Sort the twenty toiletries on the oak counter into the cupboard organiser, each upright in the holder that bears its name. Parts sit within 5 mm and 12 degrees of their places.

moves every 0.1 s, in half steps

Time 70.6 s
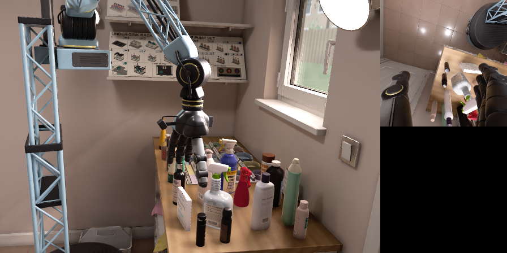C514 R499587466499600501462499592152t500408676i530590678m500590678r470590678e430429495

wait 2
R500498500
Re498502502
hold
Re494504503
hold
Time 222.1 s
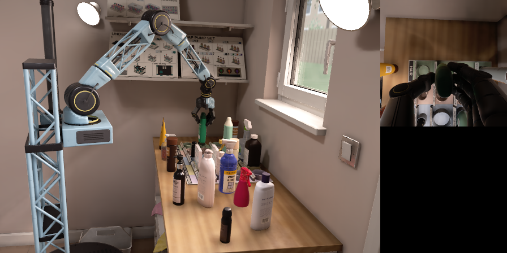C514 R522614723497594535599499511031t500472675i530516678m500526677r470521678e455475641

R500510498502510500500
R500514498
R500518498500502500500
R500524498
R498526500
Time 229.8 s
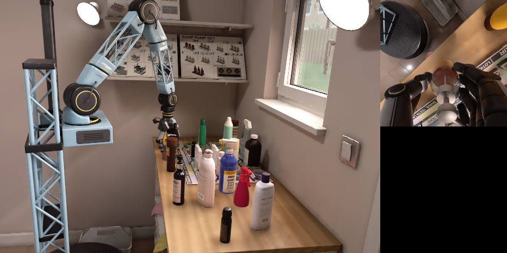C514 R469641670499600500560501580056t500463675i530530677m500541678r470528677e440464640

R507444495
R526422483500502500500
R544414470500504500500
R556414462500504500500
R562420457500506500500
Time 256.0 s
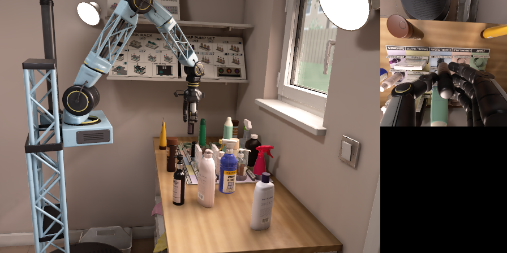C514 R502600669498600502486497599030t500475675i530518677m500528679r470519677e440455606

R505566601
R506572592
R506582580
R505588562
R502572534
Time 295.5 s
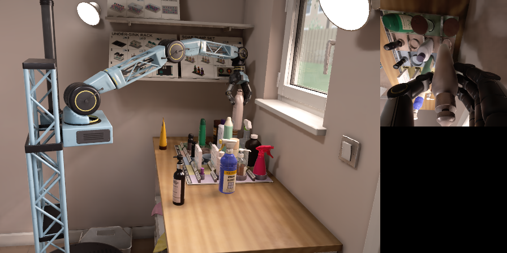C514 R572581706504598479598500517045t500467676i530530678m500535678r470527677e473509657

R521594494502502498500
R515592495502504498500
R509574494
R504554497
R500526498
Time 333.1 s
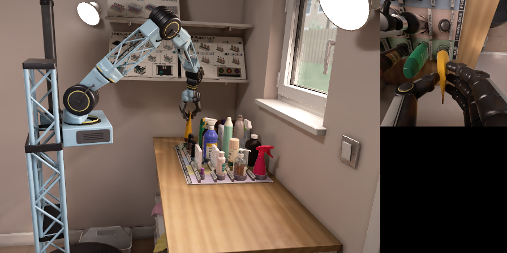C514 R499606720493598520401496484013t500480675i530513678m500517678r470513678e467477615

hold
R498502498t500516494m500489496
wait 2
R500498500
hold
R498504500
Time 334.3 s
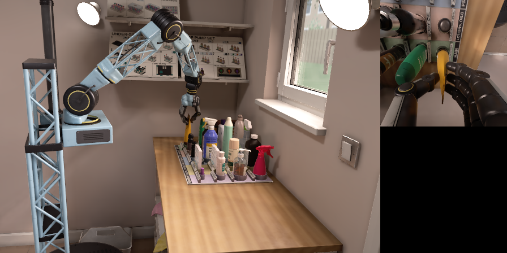C514 R498613720493598520401496484013t500480676i530513678m500516678r470513678e470480616

R500524498
R500518498
R500512500
R500506500
hold
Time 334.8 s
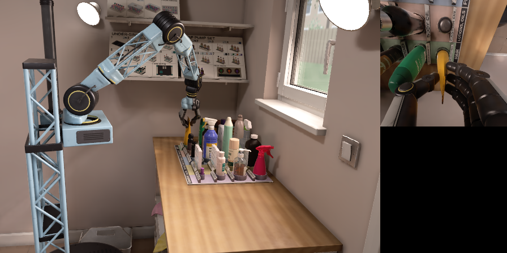C514 R498617720493598520401496484013t500480676i530513678m500516678r470513678e471482617

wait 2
R500500500t500512495i500493497m500491496r500494497
Rt500504499i500497499m500497499r500498499
Rt500499500i500501500m500501500r500501500
hold
Rt500499500i500501500m500501500r500501500
Ri500501500m500501500r500501500
Rt500497500i500503500m500503500r500503500
Rt500493500i500509500m500507500r500508500
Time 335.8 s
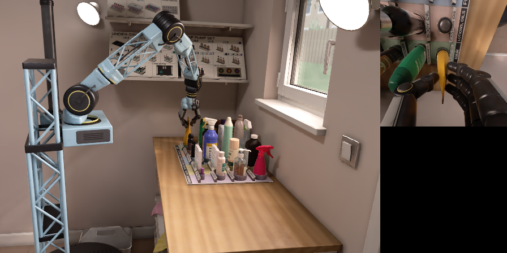C514 R498617720493598520401496484018t500478676i530516679m500519679r470515678e471482617

Rt500489500i500513500m500509500r500512500
Rm500508500r500512500
R500498500t500495500
Rt500499500
Rt500501500
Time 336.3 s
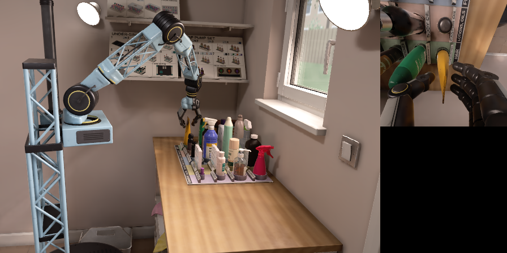C514 R498617720493598520401496484038t500468676i530529679m500529679r470529678e471482617

hold
R500496498
R503478495
R505458491
R506438487
R504426485
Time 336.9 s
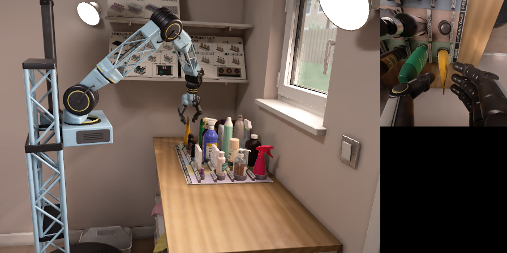C514 R499609718493598520401496484037t500469676i530529679m500529679r470529678e468478614

R504416485
R502410489
R505408495
R504412499
R504428499
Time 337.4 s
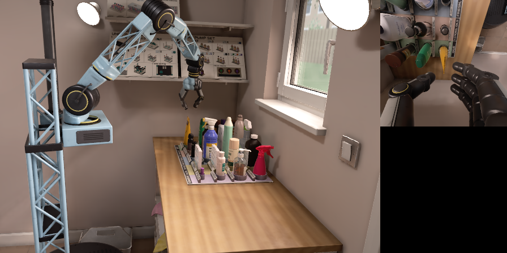C514 R500585716493598520401497484037t500469676i530529679m500529679r470529678e460468607

R502450500
R502474502
R500492500
R500500500
hold
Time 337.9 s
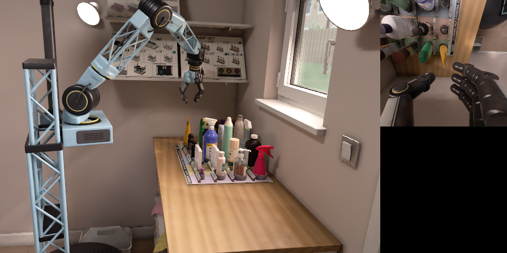C514 R501578716493598520401496484037t500469676i530529679m500529679r470529678e457466606

hold
hold
hold
hold
hold
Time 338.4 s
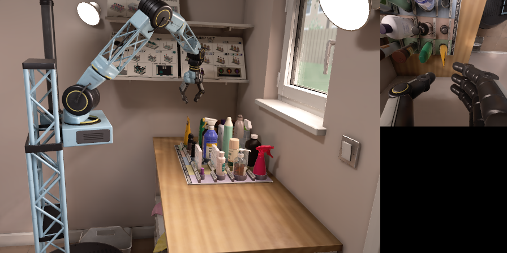C514 R501578716493598520401496484037t500469676i530529679m500529679r470529678e458467606

done
